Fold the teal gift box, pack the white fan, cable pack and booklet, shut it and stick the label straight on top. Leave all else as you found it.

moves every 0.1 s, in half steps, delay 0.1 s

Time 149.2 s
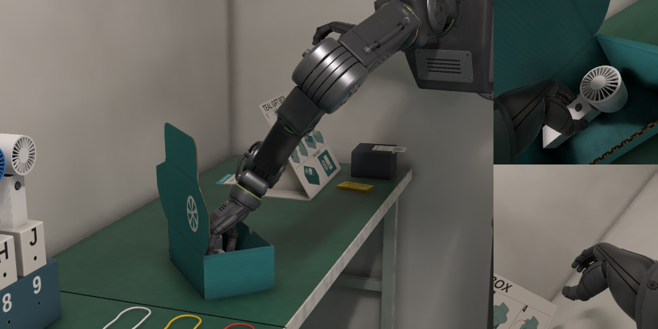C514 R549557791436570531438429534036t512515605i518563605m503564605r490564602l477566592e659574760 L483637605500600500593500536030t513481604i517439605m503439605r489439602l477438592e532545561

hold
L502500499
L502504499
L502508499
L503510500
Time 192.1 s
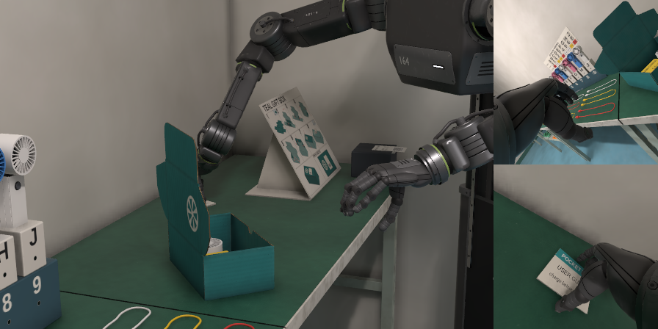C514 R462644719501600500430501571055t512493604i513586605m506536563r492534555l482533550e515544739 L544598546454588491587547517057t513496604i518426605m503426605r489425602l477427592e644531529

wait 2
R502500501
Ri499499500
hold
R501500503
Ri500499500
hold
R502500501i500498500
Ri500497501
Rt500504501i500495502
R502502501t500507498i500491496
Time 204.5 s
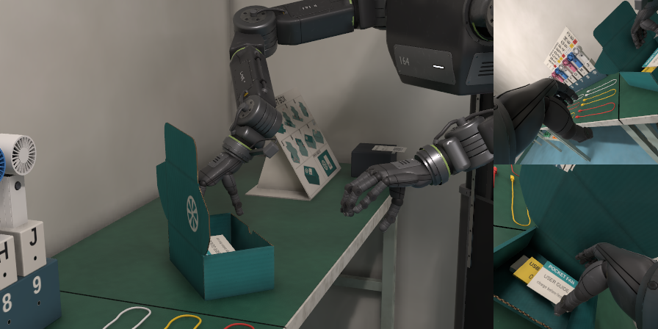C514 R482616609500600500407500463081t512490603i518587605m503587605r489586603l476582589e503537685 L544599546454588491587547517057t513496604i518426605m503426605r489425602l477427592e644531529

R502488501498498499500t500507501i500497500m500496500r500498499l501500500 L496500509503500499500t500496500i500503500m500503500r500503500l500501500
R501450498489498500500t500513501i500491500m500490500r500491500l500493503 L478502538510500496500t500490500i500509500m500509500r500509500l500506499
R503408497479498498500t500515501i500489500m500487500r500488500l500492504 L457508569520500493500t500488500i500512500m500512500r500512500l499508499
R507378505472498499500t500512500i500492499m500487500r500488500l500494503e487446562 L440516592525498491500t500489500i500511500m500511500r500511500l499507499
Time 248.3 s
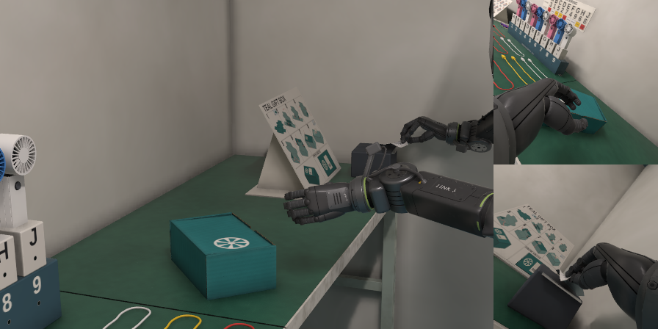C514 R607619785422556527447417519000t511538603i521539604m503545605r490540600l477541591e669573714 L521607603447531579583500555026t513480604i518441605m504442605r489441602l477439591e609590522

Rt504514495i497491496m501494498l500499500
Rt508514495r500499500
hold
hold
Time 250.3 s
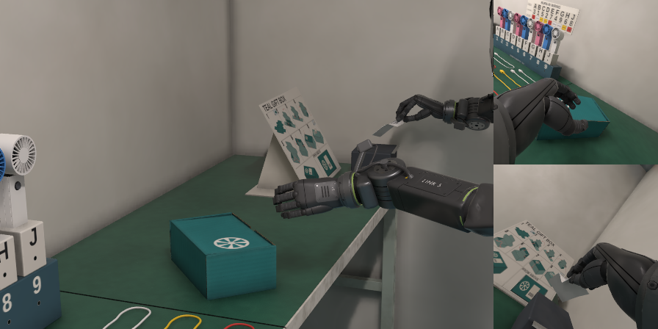C514 R599603775420556523446417516000t510537604i518540605m503545606r489541601l477540591e684565709 L516606602453543577588514545029t512482604i518439605m504440605r489439602l477438591e601587518

R405470388501482502500 L427498494442532517500e392440473
R405472386501482502500 L428496496442532517500e394436480
R407474385500480500500 L427494498442532517500e399436488
R408476383500480500500 L427494500442532517500e403436497
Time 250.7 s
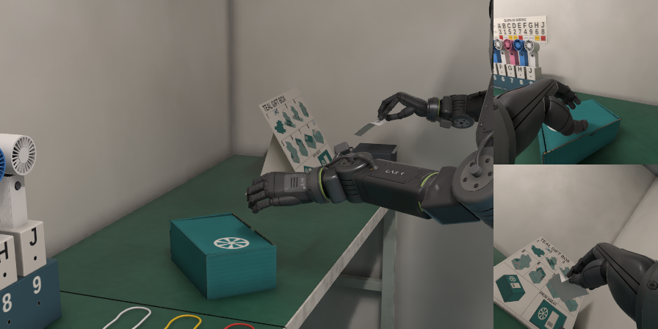C514 R584599757418556515445417511000t510537604i518540605m503545606r489541601l477540591e686567706 L505607602461562568592533522029t512482604i518439605m504440606r489439602l477438591e585579514

R408480383500480500500 L427492500442532517500
R409482380500480500500 L429492500442532517500
R411486380500480500500 L429492500444532516500
R413490377501480502500 L430492495445532518500
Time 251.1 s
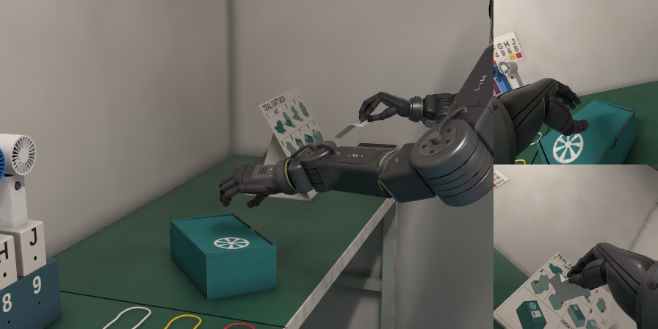C514 R570596738418556507444417505000t510537604i518540605m503545606r489541601l477540591e683569706 L493607602466578552590544493029t512482604i518439605m504440606r489439602l477438591e570570515

R415494377501482502500 L431492491443532518500
R417496376500482500500 L434494488443532518500
R418498374500482500500 L440498486444530516500
R420502373500480500500 L457500489460522512500
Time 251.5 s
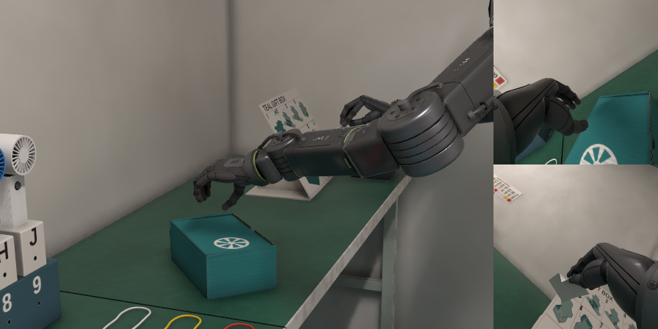C514 R556595718417556499444417500000t510537604i518540605m503545606r489541601l477540591e677575706 L482607600466588532581545463029t512482604i518439605m504440606r489439602l477438591e559560517

R420506373500480500500
R422506373500480500500 L493498496
R422506373500480500500
R420506373500480500500
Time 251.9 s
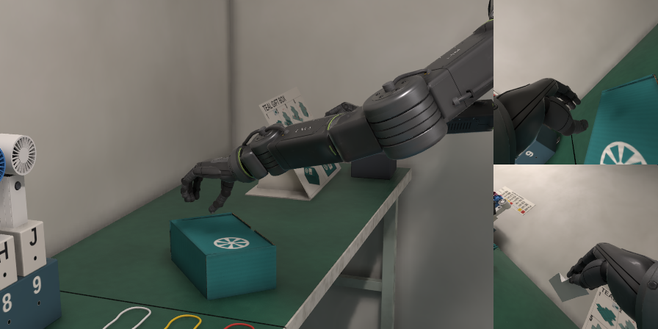C514 R543596698417556491445417494000t510537604i518540605m503545606r489541601l477540591e667582705 L478607599464591523577542452029t512482604i518439605m504440606r489439602l477438591e554554520

R420506373502480499500
R418506376502480499500
R418504376500480500500
R418504376500482500500
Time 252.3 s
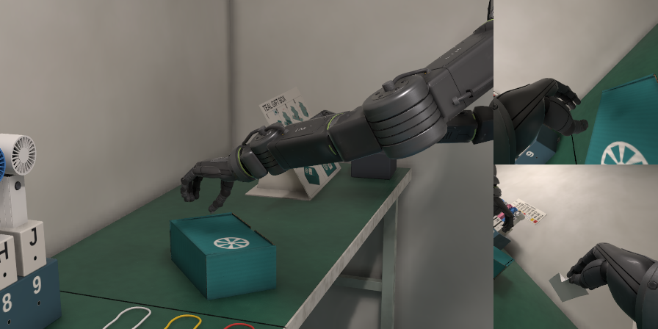C514 R530597678419556483445417489000t510537604i518540605m503545606r489541601l477540591e653589703 L477607599464591522577542451029t512482604i518439605m504440606r489439602l477438591e553554520

R418504374500482500500
R418504374502480499500
R416502374502480499500
R417502376502480499500
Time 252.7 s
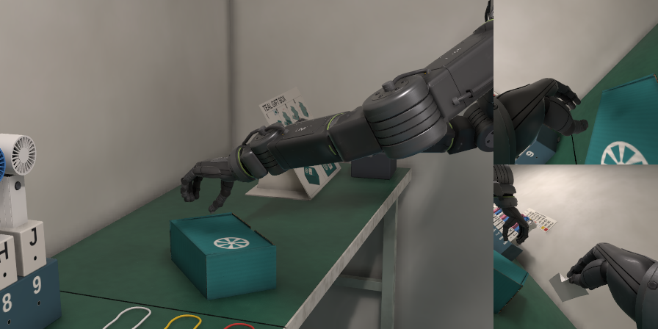C514 R517598658421556475447417484000t510537604i518540605m503545606r489541601l477540591e637593697 L478607599464591522577542451029t512482604i518439605m504440606r489439602l477438591e554554520

R417502376500482500500
R417500376500482500500
R417500376500482500500
R417500376502480499500
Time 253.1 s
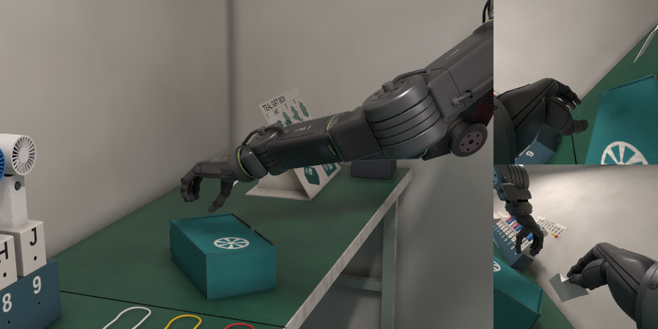C514 R503599638423555467449417479000t510537604i518540605m503545606r489541601l477540591e619594689 L477607599464591522577542452029t512482604i518439605m504440606r489439602l477438591e554554520

R415502379502480499500
R415504379502480499500
R421506385502482499500
R445506416
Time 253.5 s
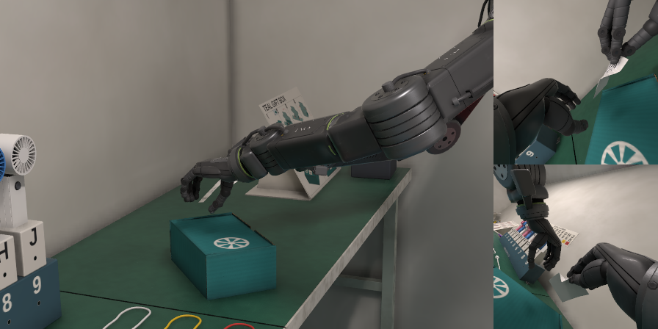C514 R490600618427556459451417473000t510537604i518540605m503545606r489541601l477540591e601590678 L477607599464591522577542452029t512482604i518439605m504440606r489439602l477438591e554554520

R470502453
hold
R499498496500498500500
R502498501
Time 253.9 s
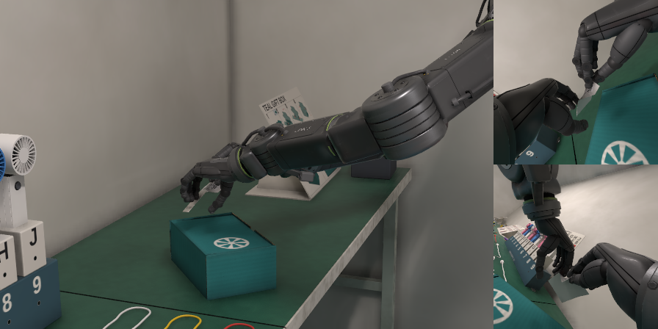C514 R484600610429556457452417471000t510537604i518540605m503545606r489541601l477540591e592585669 L477607599464591522577542452029t512482604i518439605m504440606r489439602l477438591e554554519

hold
R502502501
R506520500
R510540499
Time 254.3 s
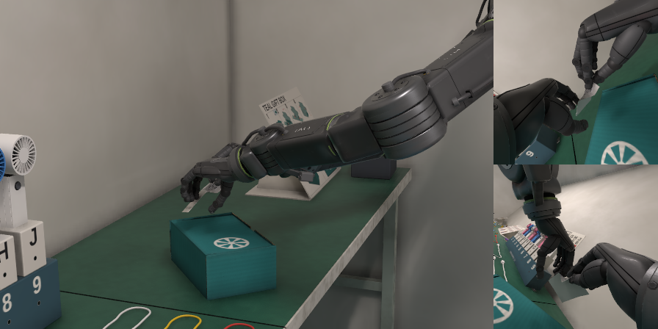C514 R484601610429556457452417470000t510537604i518540605m503545606r489541601l477540591e591584669 L477607599464591523577542452029t512482604i518439605m504440606r489439602l477438591e554554519

R517552501500502500500
R522554504
R527550507e515512496
R531546512e516510506
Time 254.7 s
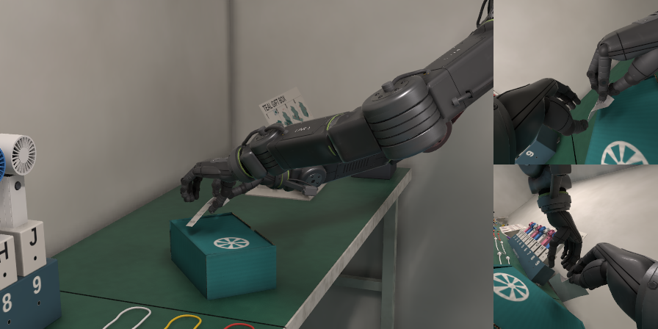C514 R486609610429556457452417471000t510537604i518540605m503545606r489541601l477540591e593586667 L477607599464591522577542452029t512482604i518439605m504440606r489439602l477438591e554554519

R529540513e513508509
R526538511
R523538508
R519534509
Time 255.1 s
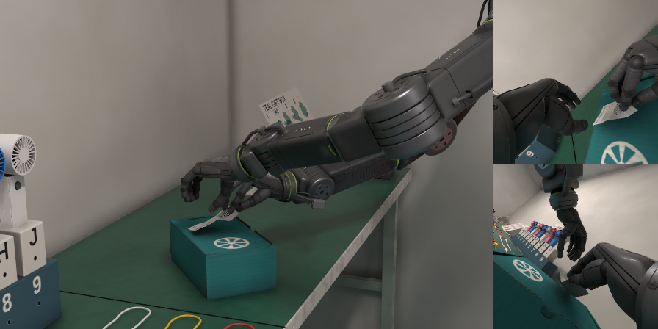C514 R490616612429556457452417471000t510537604i518540605m503545606r489541601l477540591e596588667 L477607599464591522577542452029t512482604i518439605m504440606r489439602l477438591e554554520

R514524506
hold
hold
hold
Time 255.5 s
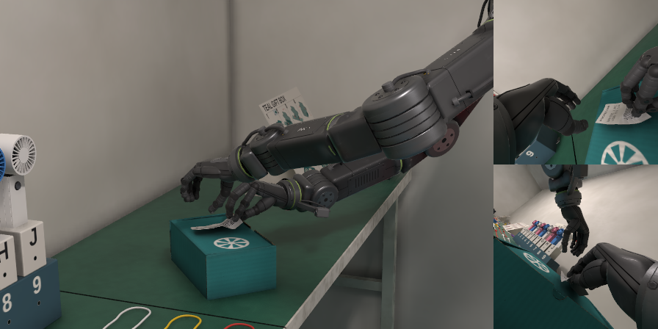C514 R492619612429556457452417471000t510537604i518541605m503545606r489541601l477540591e597589667 L477607599464591522577542452029t512482604i518439605m504440606r489439602l477438591e554554520

hold
hold
hold
hold
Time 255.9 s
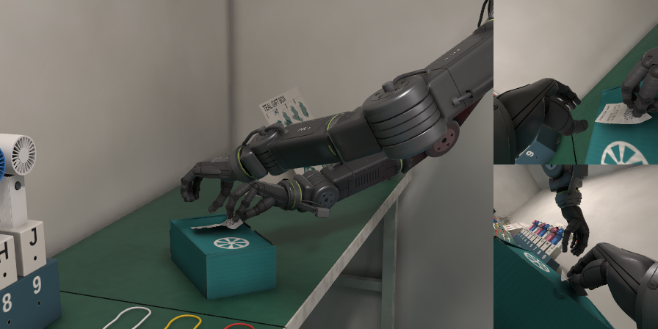C514 R492619612429556457452417471000t510537604i518541605m503545606r489541601l477540591e597589667 L477607599464591522577542452029t512482604i518439605m504440606r489439602l477438591e554554520

hold
hold
hold
hold
hold
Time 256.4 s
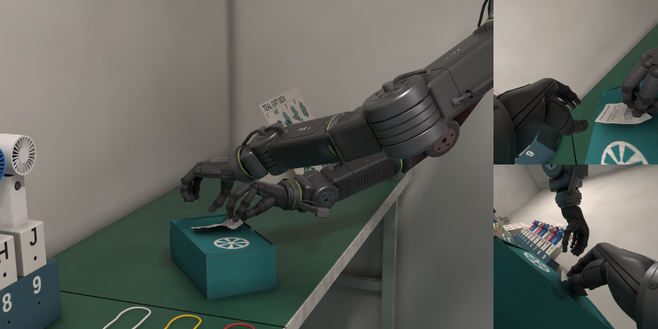C514 R492619612429556457452417471000t510537604i518541605m503545606r489541601l477540591e597589667 L478607599464591523577542452029t512482604i518439605m504440606r489439602l477438591e554554520

hold
hold
hold
hold
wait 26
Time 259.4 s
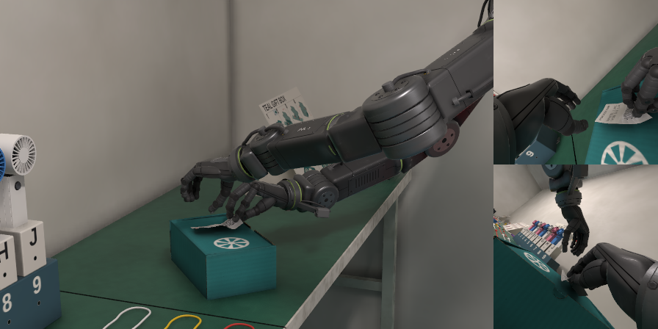C514 R492619612429556457452417471000t510537604i518541605m503545606r489541601l477540591e597589667 L477607599464591522577542452029t512482604i518439605m504440606r489439602l477438591e554554520

hold
hold
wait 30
R503500503505496503500
R504500505510492505500
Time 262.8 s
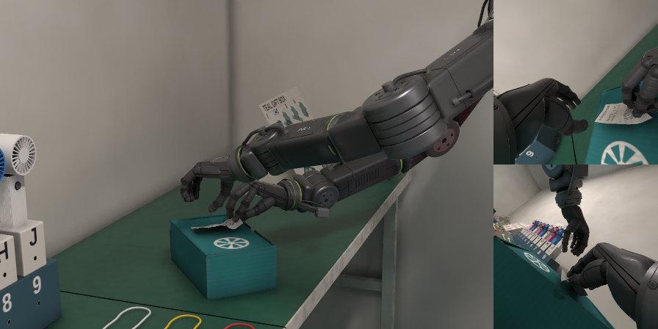C514 R492620612429556457452417471000t510537604i518541605m503545606r489541601l477540591e597589667 L477607599464591522577542452029t512482604i518439605m504440606r489439602l477438591e554554520

R502500508514488506500
R503498510516486506500
R503498510518486505500
R503498510519486507500
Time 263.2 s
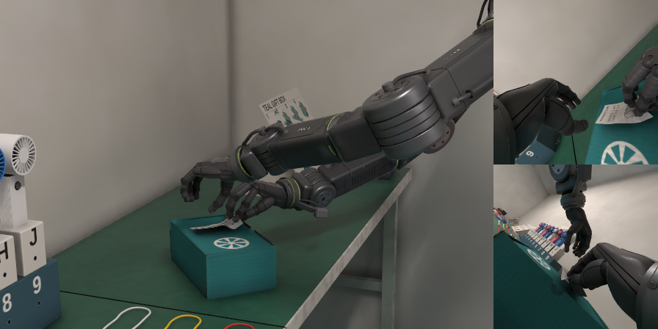C514 R492620613430557457457418462000t510537604i518541605m503545606r489541601l477540591e595587670 L477607599464591523577542452029t512482604i518439605m504440606r489439602l477438591e554554520

R503498510517486508500
R503500510516486506500
R502500508512490505500
R504500505507494502500
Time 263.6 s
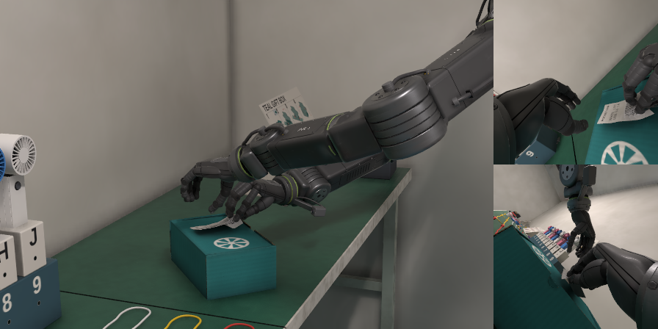C514 R492620615431558457463421451000t510537604i518542605m503545606r489541601l477540591e593585674 L477607599464591523577542452029t512482604i518439605m504440606r489439602l477438591e554554519

hold
hold
hold
hold
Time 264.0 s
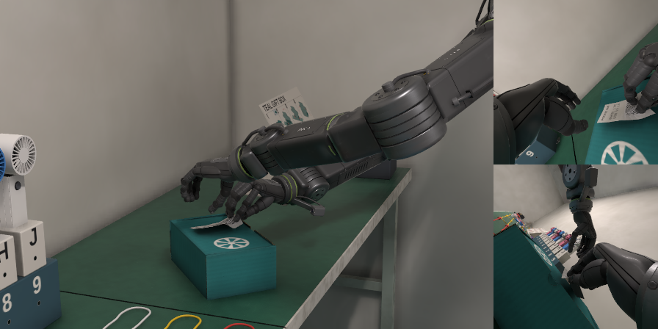C514 R492620615431559457465422449000t511536604i518542605m503545606r489541601l477540591e592584675 L477607599464591523577542452029t512482604i518439605m504440606r489439602l477438591e554554519

hold
R503498503
R504498505
hold
hold
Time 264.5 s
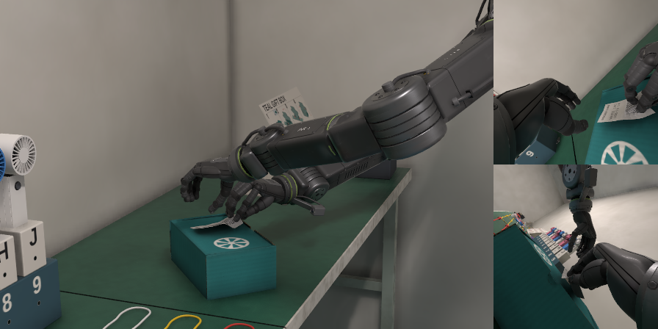C514 R492620615431559457465422449000t511537604i518542605m503545606r489541601l477540591e592584675 L477607599464591523577542452029t512482604i518439605m504440606r489439602l477438591e554554519

hold
hold
hold
hold
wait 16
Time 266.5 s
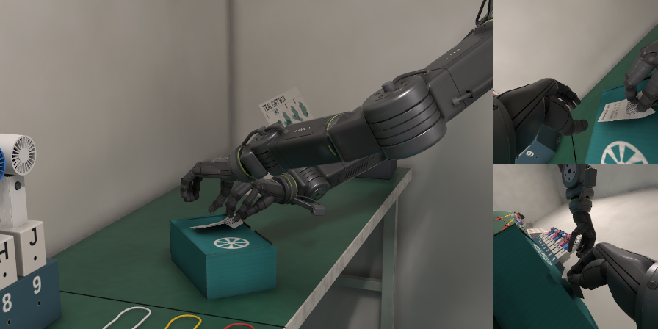C514 R492620615431559457465422449000t511537604i518542605m503545606r489541601l477540591e592584675 L477607599464591523577542452029t512482604i518439605m504440606r489439602l477438591e554554519

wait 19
L496508522
L489518541
L484528559500502500500e475522557
L481530564e473522566
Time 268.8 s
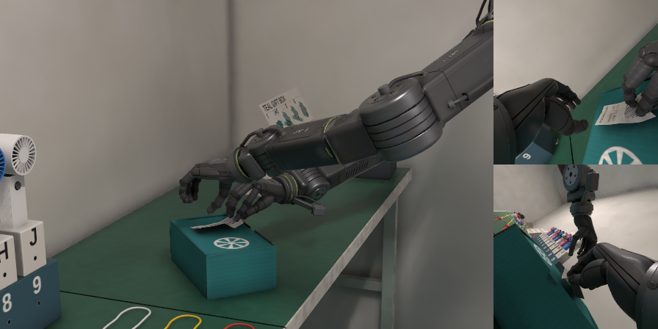C514 R492620615431559457465422449000t511537604i518542605m503545606r489541601l477540591e592584676 L476609602464591523577542451029t512482604i518439605m504440606r489439602l477438591e553555522

L483530563
L485530556
L489530541
L495530524
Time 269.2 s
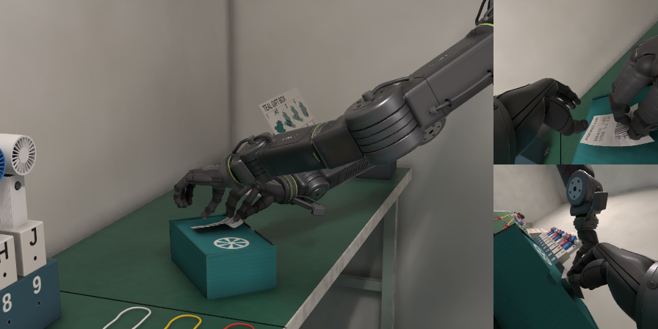C514 R492620615431559457465422449000t511537604i518542605m503545606r489541601l477540591e592584676 L473614612465591523576542451029t512482604i518439605m504440605r489439602l477438591e549559532

L499530513
L502528506
L503518503
L502510501
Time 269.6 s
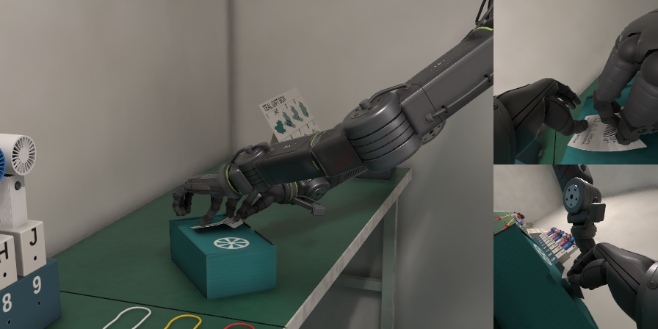C514 R492620615431559457465422449000t511537604i518542605m503545606r489541601l477540591e592584676 L472619614465591523576542451029t512482604i518439605m504440606r489439602l477438591e549563536

hold
hold
hold
hold
L502500499
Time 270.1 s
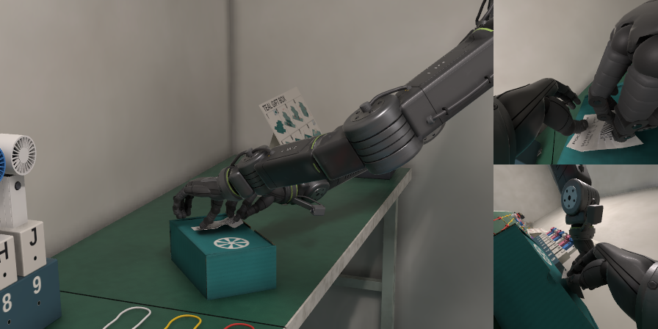C514 R492620615431559457465422449000t511537604i518542605m503545606r489541601l477540591e592584675 L472620614465591523576542451029t512481604i518439605m504440605r489439602l477438591e549564537

L502502501t500501501
L502504501
L502504501
Lt500503500
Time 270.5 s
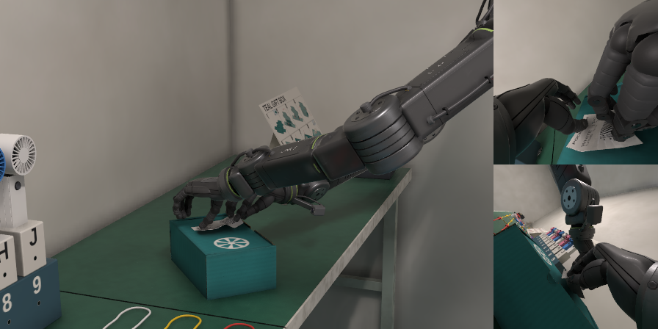C514 R492620615431559457465422449000t511536604i518542605m503545606r489541601l477540591e592584675 L472620614465591523576542451028t513480605i518439605m504440606r489439602l477438591e549564537

hold
Lt500504500
hold
Lt500505501
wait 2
L502504499t500506501
hold
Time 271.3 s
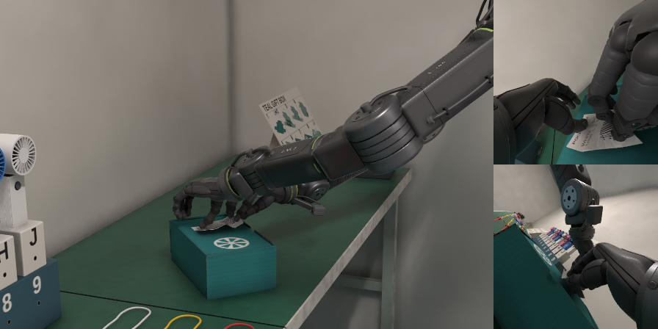C514 R493620615431559457465422449000t511536604i518542605m503545606r489541601l477540591e592584675 L472620614465591523576542451028t513480604i518439605m504440606r489439602l477438591e549564537

hold
Rt503503499i499497499m500499499 Lt500507501
R502498501t501501500i500499500m500499500
Rt500499500i500501500m500501500r500501500l500501500 Lt499508501
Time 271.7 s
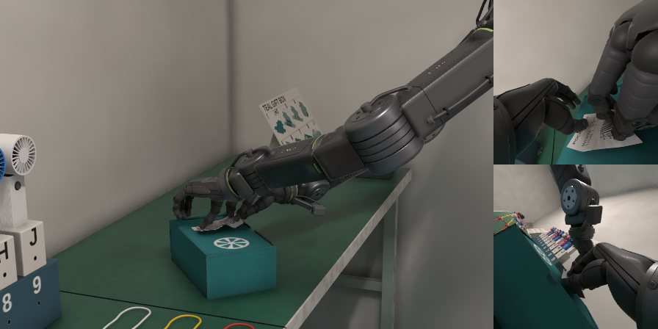C514 R493620615431559457465422449000t510536604i518542605m503545605r489541601l477540591e592584675 L472620614465591523576542451028t513480604i518439605m504440606r489439602l477438591e549564537

Rt500498500i500502500m500502500r500502500l500502500
R502498501t501498500i500504501m500503500r500503500l500503500
Rt501497500i500505501m500503500r500503500l500503500 L502506501t499509501
Rt502493500i500511500m500506500r500507500l499510501
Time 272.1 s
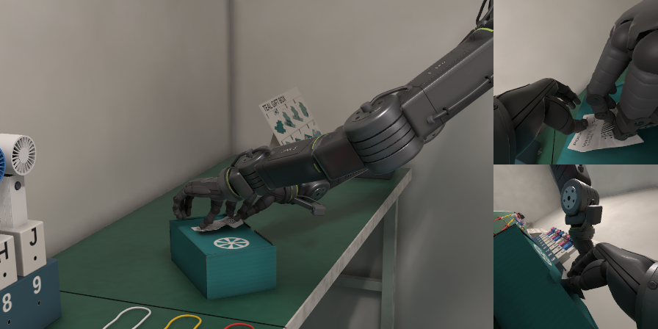C514 R493620615431559457465422449000t509534604i518542605m503547606r489543601l477542591e592584675 L472620614465591523576542451028t513481604i518439605m504440606r489439602l477438591e549564537

Rt503487499i500516499m500510499r500511500l499512500 L502504501
Rt503487499i500513500m500507500l500510500
Rt503489499i500506500r500507501l500507500 Lt499509501
Rr500503501l501505500
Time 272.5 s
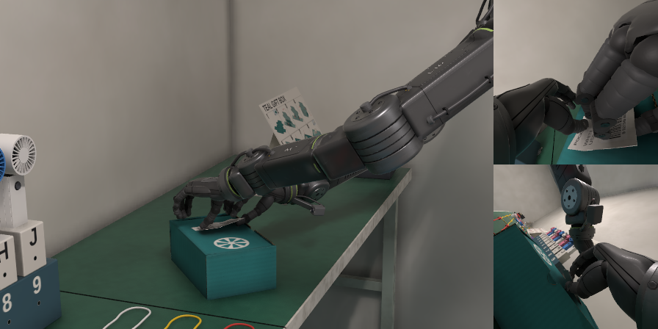C514 R492620615431559457465422449022t512522604i518557606m503556605r489554601l476554591e592584675 L472620614465591523576542451029t513481605i518439605m504440605r489439602l477438591e549564537

Rt501498501
Rt500500501m501499500 L502504499t499509500
Rt500501501 Lt499509500
R500498500
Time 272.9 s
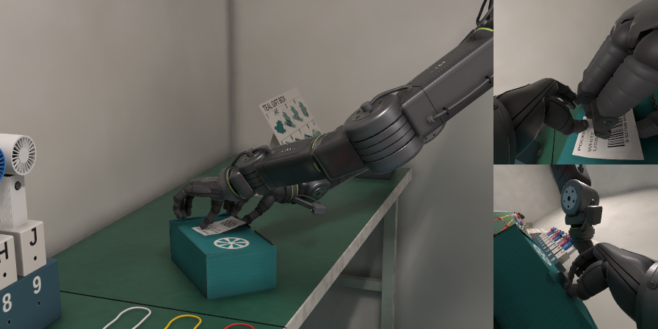C514 R493620616431559457465422449023t513521604i518556606m503556605r489556602l477558591e592584676 L472620614465591523576542451030t513482604i518439605m504440605r489439602l477438591e549564537

R502496499t500501501
R506494500
R519496507t499502500
R531496514 Lt498508501
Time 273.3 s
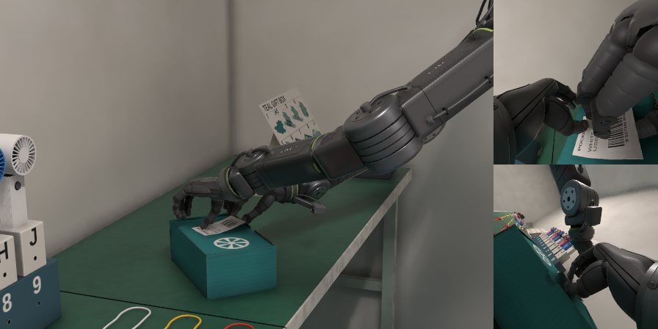C514 R493619616431559457465422449022t513522605i518556606m504555605r489556602l477558591e592584676 L472620614465591523576542451030t513482604i518439605m504440605r489439602l477438591e549564537

R545496520
R549490534497498503500
R542474561493496510500
R532456589486496517500 L502504499
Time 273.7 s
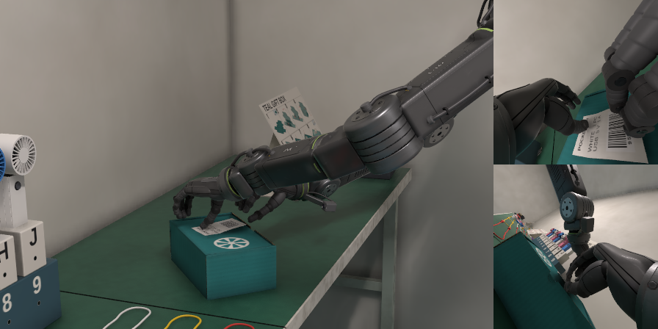C514 R499618619431558457465421449020t513523604i518556606m504555605r489556602l477558591e598587682 L472620614465591523576542451030t513482604i518439605m504440605r489439602l477438591e549564537

R523442608483494521500
R519436615479494523500
R517434618480492524500
R516440606481494522500
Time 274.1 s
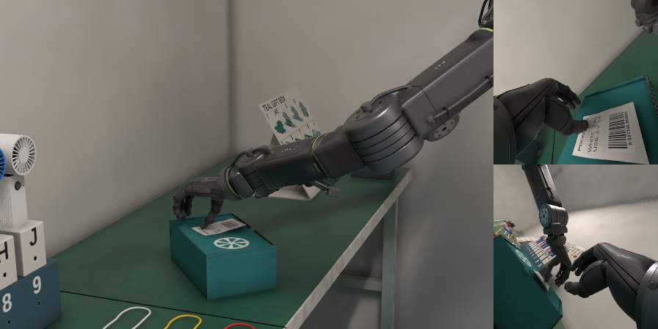C514 R503609636427547450475414456020t513523604i518556606m504555605r489556602l477558591e604586693 L472620614465591523576542451030t513482605i518439605m504440606r489439602l477438591e549564537

R511456574486496517500
hold
R502490516
hold
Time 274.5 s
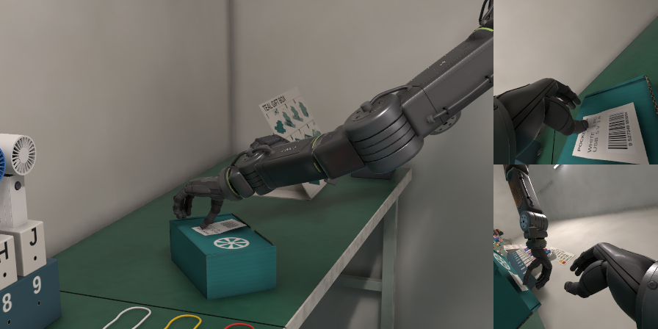C514 R504603647424537446483409462020t513523604i518556606m504555605r489556602l477558591e606583700 L472620614465591523576542451030t512482605i518439605m504440606r489439602l477438591e549564537

hold
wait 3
R499498498
R499500496
hold
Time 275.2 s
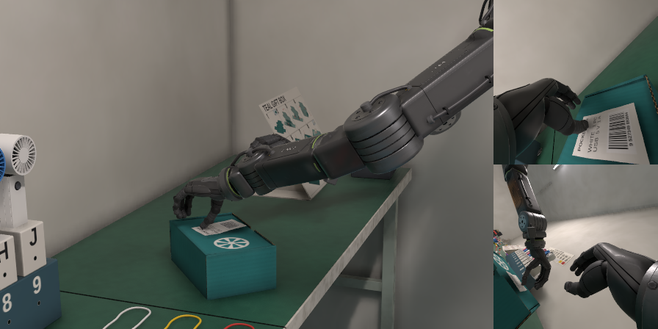C514 R504603647424536446484409462020t513523604i518556606m504555605r489556602l477558591e606583700 L472620614465591523576542451030t513482605i518439605m504440605r489439602l477438591e549564537

hold
hold
R502498499
hold
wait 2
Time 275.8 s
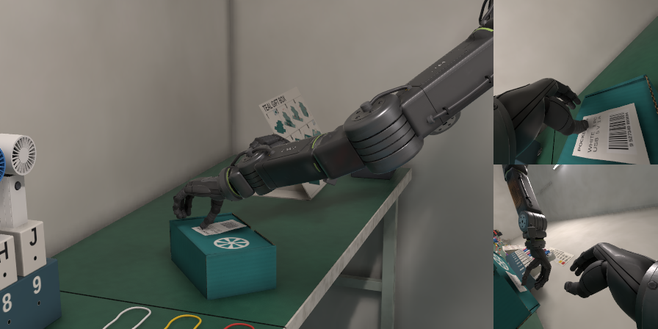C514 R504603647424536446484409462020t513523604i518556606m504555605r489556602l477558591e606583700 L472620614465591523576542451030t513482605i518439605m504440606r489439602l477438591e549564537

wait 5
Lt498507500
hold
hold
hold
Lt498507501
hold
hold
hold
